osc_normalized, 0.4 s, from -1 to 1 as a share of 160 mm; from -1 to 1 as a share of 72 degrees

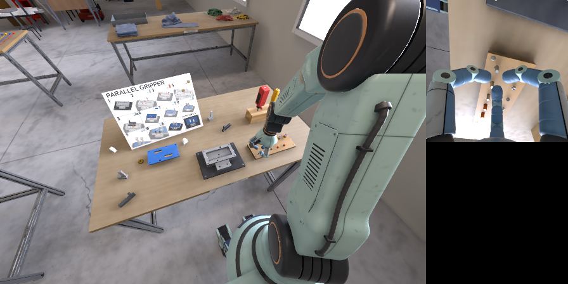R 329 -162 51, 1 0 -100, 97 -26 1, 20, tips 0 -18 133, 15 9 133, -15 9 133. Base. Camera 41 186 658, 55 -19 -81, -32 -95 0

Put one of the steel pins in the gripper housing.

[0.001, 0.001, -0.032, 0.001, 0.003, 0.169, 0.72, 0.000, 0.000, 0.000, 0.000, 0.000, 0.000, 0.000, 0.000, 0.000, 0.000, 0.000, 0.000]
